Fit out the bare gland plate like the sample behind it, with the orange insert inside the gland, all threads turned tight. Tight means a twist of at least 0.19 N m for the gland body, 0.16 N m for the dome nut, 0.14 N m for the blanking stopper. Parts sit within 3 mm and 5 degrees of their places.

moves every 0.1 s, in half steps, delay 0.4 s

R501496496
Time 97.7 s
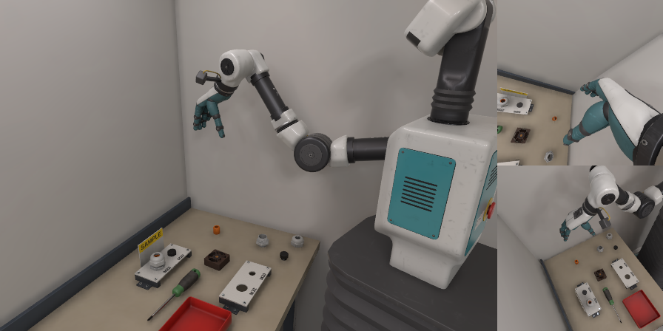C521 R471568500500600500429500571096t515488623i521606624m504606625r487607622l472604602e546574470

hold
Ri501500500r500489501l500498501
R500498498i502500500m501500500r500458494l502476507
Ri502500500m502500500r502437467l506446496
Rm502500500r503450448l507439468
Rl505462455
Rl501489465
Rl500500486
Rr500500495l501500495
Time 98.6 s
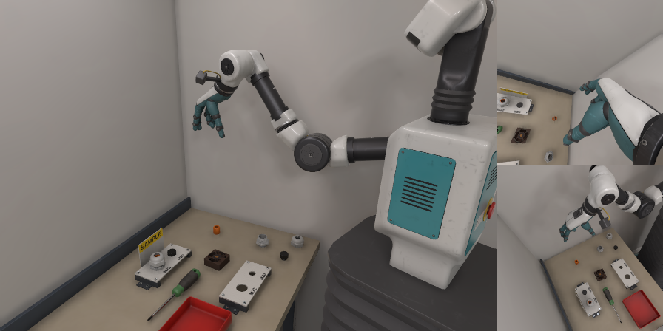C521 R471568500500600500429500571096t515488623i523605624m506606625r489543590l477549597e546574470

Rl501501496 B499501505
Rr500501497l500501497 B498505516
B495511532
B492515547
R496496487 B490519559
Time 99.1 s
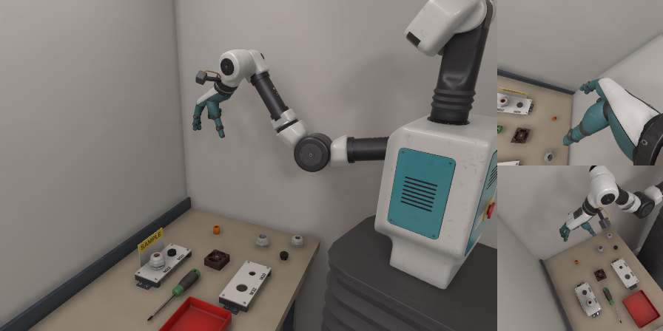C521 R470568500500600500429500570096t515488623i523606624m506606625r490540567l479538561e545574470

B489521567
B489522569
B489521568
B490520563
B491517555
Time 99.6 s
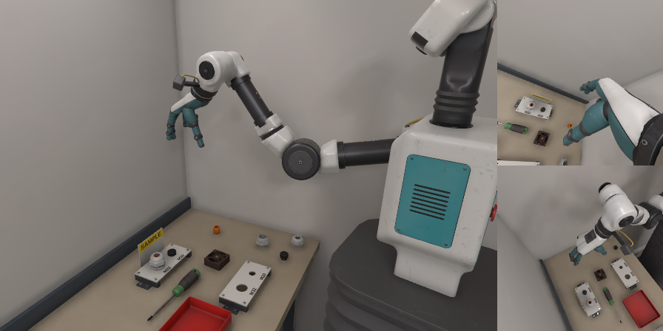C521 R453568466500600500417500556096t515488623i523606624m506606625r490540566l479539560e532574450

B493513542
B496508527
B498504512
hold
hold
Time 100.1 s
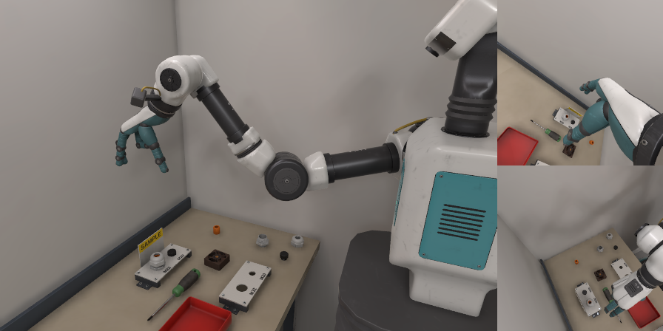C521 R440568424500600500407500537096t515488623i523606624m506606625r490540566l479539560e521574426

hold
hold
hold
R497498505501506504500t500505501i500493501m500494500
R488502522499516508500t500512501i500485501m500488500
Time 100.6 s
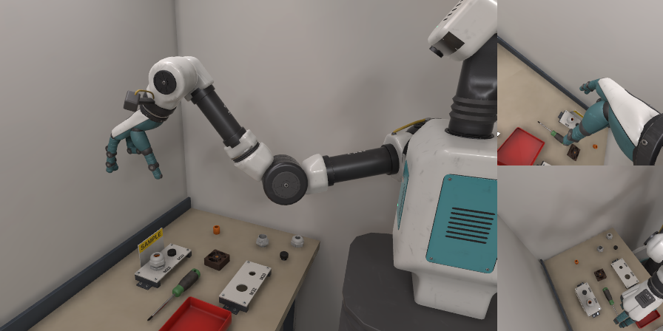C521 R440568421500600500406500535096t515488623i523606624m506606625r490540566l479539560e520574424

R476508549498530514500t500513501i501486501m500488500
R468510572500544522500t500513500i501489500m500488500
R460512600502558534500t500512500i500489500m500488500
R459508618503564542500t500513500i500489500m500488500
R464504634504566550500t500513500i500489500m500488500
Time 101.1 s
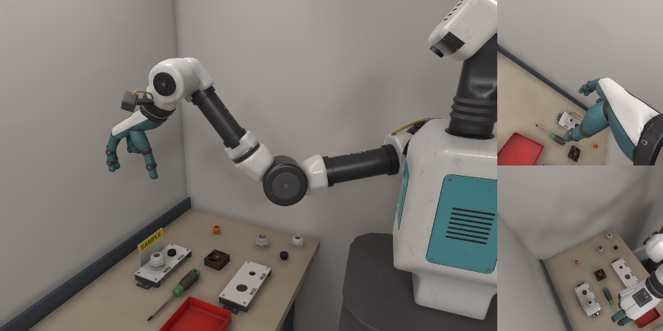C521 R437569425495600499411496544080t515498624i523592626m506596625r490540566l479539560e521575425

R471498641507564556500t500510500i500495500m500490500
R480492643512560561500t500503500i500496500m500495500
R489484640517554564500t500502500m500497500
R501476638522548567500t500505499i500495499m500497499r500500499
R510470632526540571500t500501500i500499500m500499500
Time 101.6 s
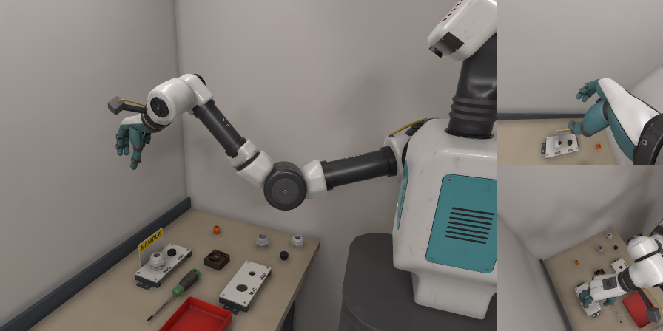C521 R425571456461591513453469582045t515517624i524577626m506577625r490541566l479539560e523582432

R517462623533528574500
R522458608537516575500
R525460585540498570500
R523466561541484562500
R508472521543466548500
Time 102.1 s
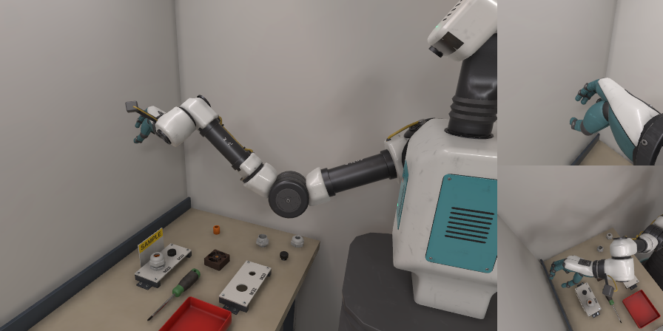C521 R423564492428552547512443582039t515520624i524574626m506574625r490540566l479539559e527592440

R488476478544448533500
R480484457535452516500
R482492456521466505500
R487492462512480500500
R490492465512484498500
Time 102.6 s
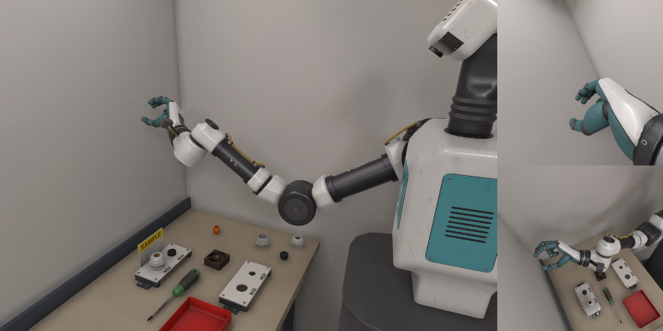C521 R425554504407496537529429564040t515519624i524574626m506574625r490540566l479539559e535602448

R490492467512484498500
R491492469510484498500
R490492467510486498500
R490492467510486498500
R490492465510486498500e494492487
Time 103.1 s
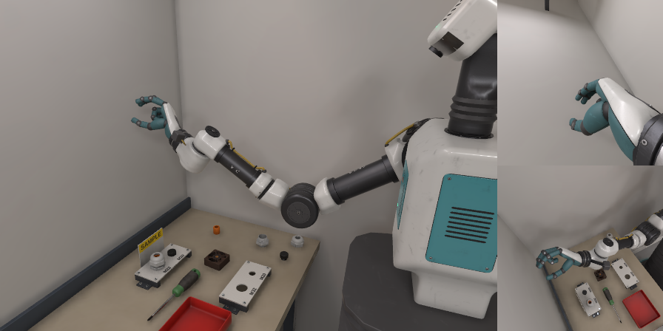C521 R420553494402491515516421559040t515519624i524574626m506574625r490540566l479539559e536603449

R495492468510486496500e494496489
R500494474508488497500e500502498
R503496479506492497500e506506511
R499502480504492497500e510506525
R501496480506492499500e512502533
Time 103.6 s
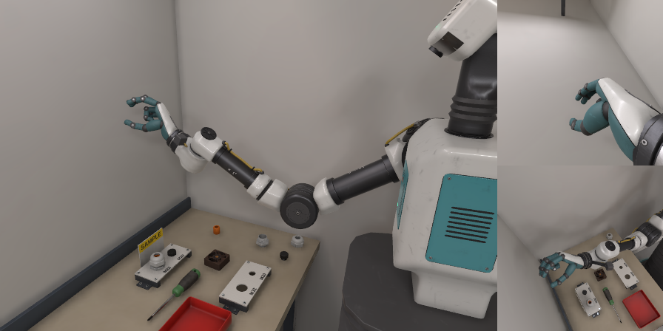C521 R417552486400493502507416553040t515519624i524574626m506574625r490540566l479539559e535602446

R503492479506492499500e509504531
R502494477508490501500
R500496476508490499500
R498498478506490499500
R498498478506492499500
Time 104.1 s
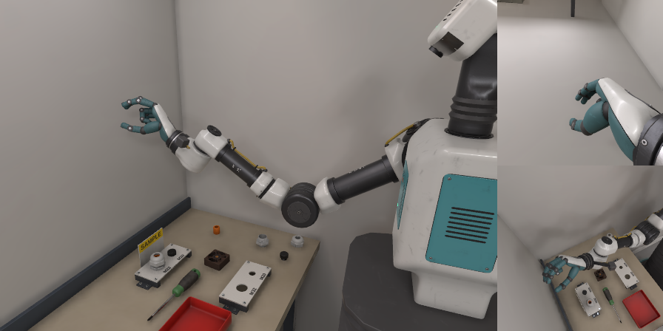C521 R417553481400494495502413550040t515519624i524574626m506574625r490540566l479539559e537604451

R500496478506492499500
R500496478506492499500
R500496478506490499500
R501496480506490499500
R501498480506492497500
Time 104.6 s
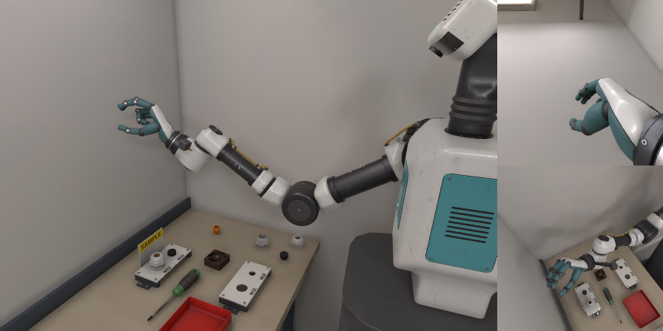C521 R416553476401495487498411545040t515519624i524574626m506574625r490540566l479539559e537603451

R500502474508490497500
R505526444522472488500
R509558423534456476500
R516596449536458459500
R521620492530474450500
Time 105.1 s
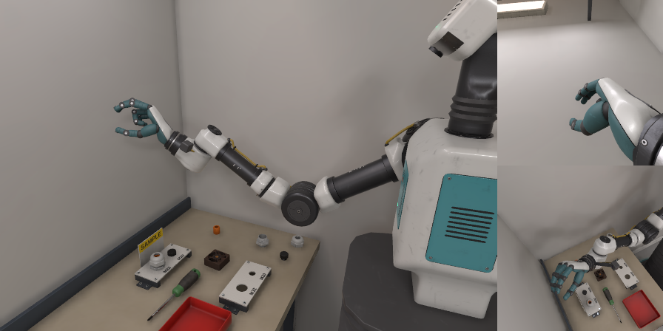C521 R416554471402498479493408540040t515519624i524574626m506574625r490540566l479539559e536603450

R528634532523488443500
R533630549516498440500
R539622562512508441500
R546618567510514441500
R555610572508520442500
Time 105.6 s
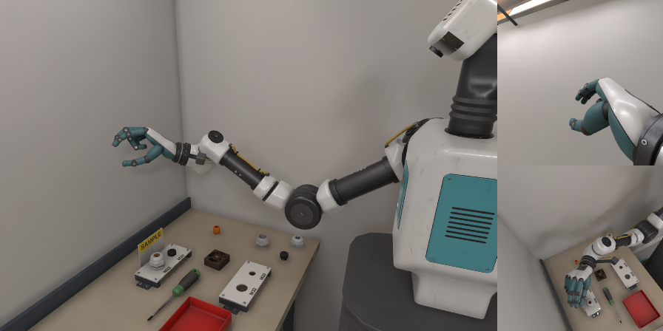C521 R420580463418538458455411509040t515519624i524574626m506574625r490540566l479539559e540607453

R562602577506524442500
R569594582506528442500
R575586585507532444500
R586578587507540446500
R594568590505544448500
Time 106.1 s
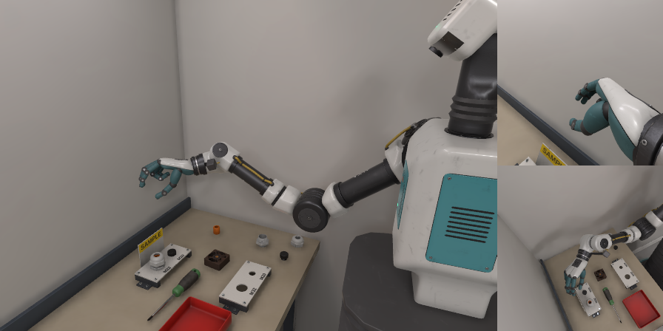C521 R433612482443577471418444512040t515519624i524574626m506574625r490540566l479539559e547612457

R598554589506548452500
R602544588509552456500
R596530575510550462500
R586520563511544468500
R562508542508532478500
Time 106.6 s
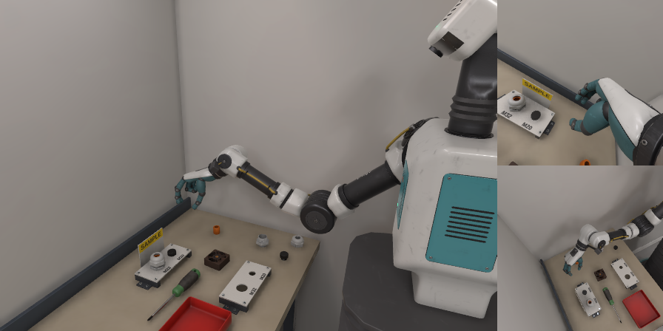C521 R456633506478597488410484542040t515519624i524574626m506574625r490540566l479539559e553615461

R539502524506520487500
R518498509503510493500
hold
R502496498502500500500
hold
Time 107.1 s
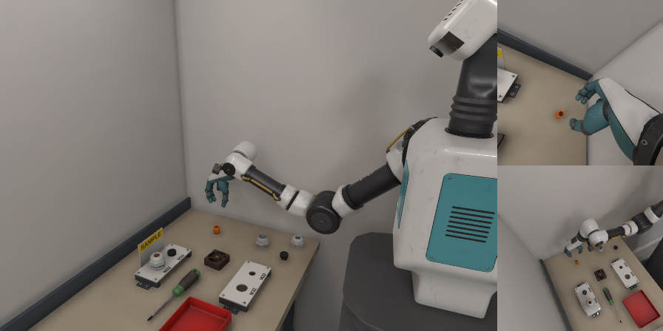C521 R475638522499600499427500569040t515519624i524574626m506574625r490540566l479539559e556617463

hold
R495504495
R491514493
R486528492
R485540492500502500500
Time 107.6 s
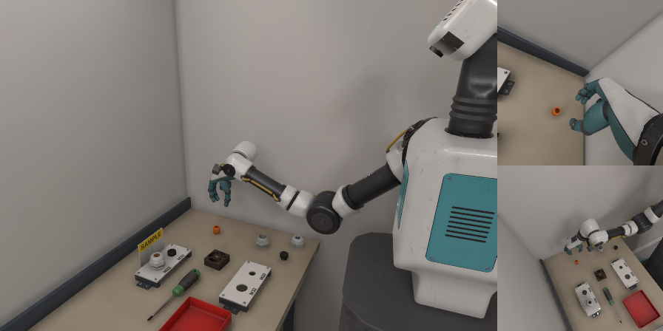C521 R476639522500600500428500570040t515519624i524574626m506574625r490540566l479539559e556617463

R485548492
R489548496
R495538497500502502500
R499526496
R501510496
